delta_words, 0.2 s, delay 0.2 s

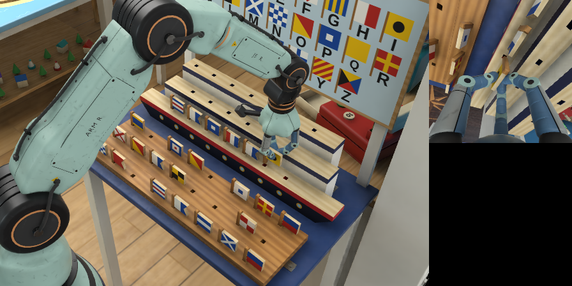R 167 852 865, 3 100 4, 68 -5 73, 3, tips 0 -13 146, 6 6 143, -6 6 143. Base. Camera 1733, 2 69 72, 100 -2 0

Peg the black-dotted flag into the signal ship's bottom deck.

R down 9 tipaway 0 open 1t500519489i485489488m517488487 B500500500
